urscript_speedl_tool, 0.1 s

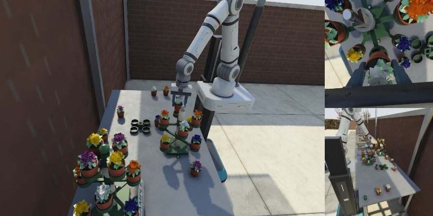R 132 512 815, 0 100 0, -100 0 9, 53. Base. Camera 1506, 4 55 83, 100 -7 0

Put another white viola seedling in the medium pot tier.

speedl(in_tool([0.000, 0.001, 0.010, 0.00, 0.00, 0.00]), a=5)
rq_move(137)
set_base([0.000, 0.000, 0.00])
